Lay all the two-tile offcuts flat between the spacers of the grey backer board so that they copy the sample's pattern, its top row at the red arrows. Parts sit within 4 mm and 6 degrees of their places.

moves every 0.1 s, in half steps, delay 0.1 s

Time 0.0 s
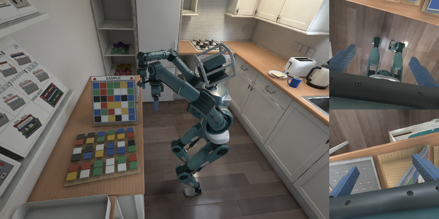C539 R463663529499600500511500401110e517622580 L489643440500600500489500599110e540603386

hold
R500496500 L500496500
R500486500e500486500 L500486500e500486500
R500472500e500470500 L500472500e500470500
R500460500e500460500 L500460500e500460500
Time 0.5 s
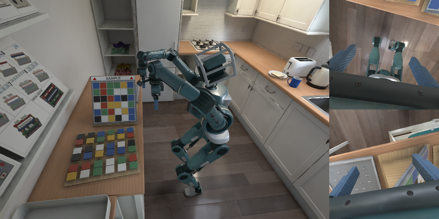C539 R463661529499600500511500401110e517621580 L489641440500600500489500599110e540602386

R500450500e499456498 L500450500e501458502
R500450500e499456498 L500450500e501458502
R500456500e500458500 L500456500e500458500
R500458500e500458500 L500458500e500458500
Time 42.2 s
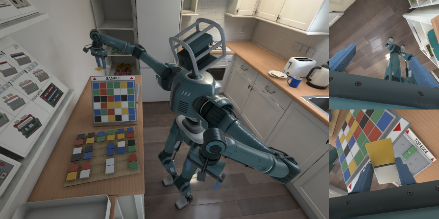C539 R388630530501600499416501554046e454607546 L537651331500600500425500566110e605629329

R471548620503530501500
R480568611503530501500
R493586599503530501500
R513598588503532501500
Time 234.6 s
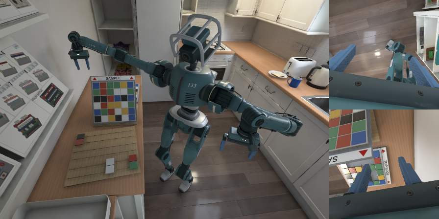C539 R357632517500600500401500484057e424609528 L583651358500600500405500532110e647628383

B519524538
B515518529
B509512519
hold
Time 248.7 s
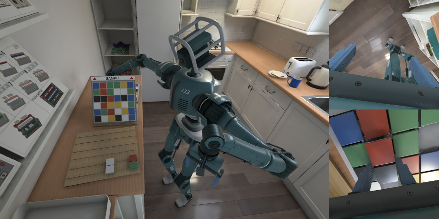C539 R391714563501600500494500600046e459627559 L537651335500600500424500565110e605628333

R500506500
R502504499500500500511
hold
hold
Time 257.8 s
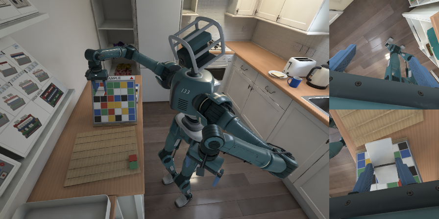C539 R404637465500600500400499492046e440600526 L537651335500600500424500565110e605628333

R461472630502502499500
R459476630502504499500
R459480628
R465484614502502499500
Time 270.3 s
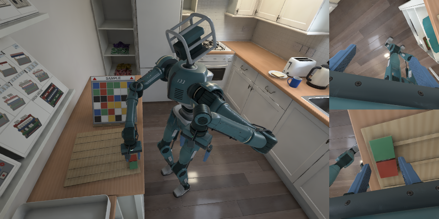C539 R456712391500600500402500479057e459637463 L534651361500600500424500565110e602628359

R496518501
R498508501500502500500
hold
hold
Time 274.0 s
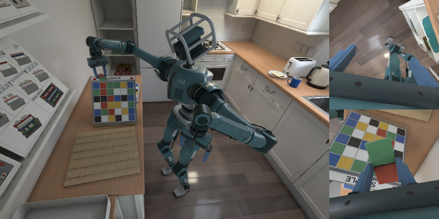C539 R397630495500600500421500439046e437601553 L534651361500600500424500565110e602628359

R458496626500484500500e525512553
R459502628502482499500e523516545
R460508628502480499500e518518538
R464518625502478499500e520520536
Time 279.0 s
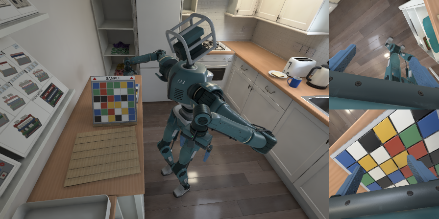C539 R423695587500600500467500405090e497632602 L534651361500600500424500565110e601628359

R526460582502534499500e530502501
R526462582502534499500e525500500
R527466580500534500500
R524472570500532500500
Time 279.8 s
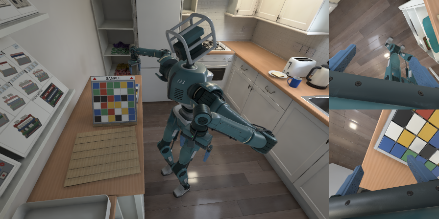C539 R433682618500600500428500430090e507631602 L534651361500600500424500565110e601628359

hold
R500500500
hold
hold
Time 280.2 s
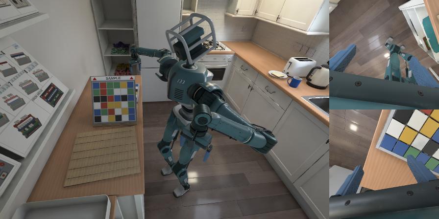C539 R434682619500600500426500433090e507631602 L534651361500600500424500565110e601628359

hold
hold
hold
hold
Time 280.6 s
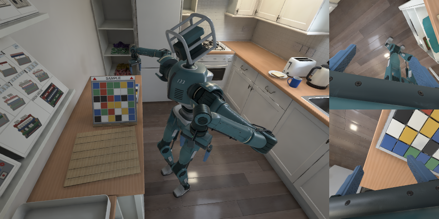C539 R434682619500600500426500433090e507631602 L534651361500600500424500565110e601628359

hold
hold
hold
hold
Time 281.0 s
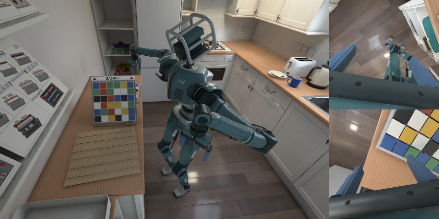C539 R434682619500600500426500433090e507631602 L534651361500600500424500565110e601628359

done
